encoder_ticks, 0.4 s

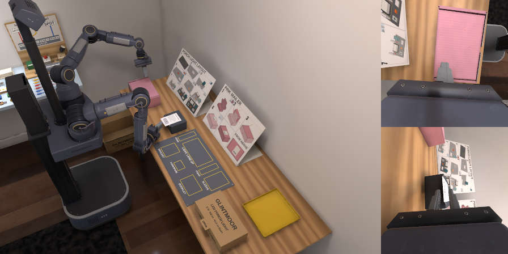R joints 8 75 -35 109 -52 -99 -82, 511 -203 82, 80 58 -11, 14 0 99, 20. L joints 35 61 50 70 -46 69 -75, 588 230 146, -1 -35 -94, -100 3 0, 0. Torso joints 572. Base. Camera 67 -1456 1485, 32 60 -73, 89 -45 1
2140,2905,1654,3283,1453,917,1113,20,2444,2745,2621,2842,1521,2837,1189,0,572,0,0,2048

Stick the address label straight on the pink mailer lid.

2112,2916,1670,3248,1491,953,1135,20,2444,2745,2620,2843,1521,2836,1190,0,572,0,0,2048
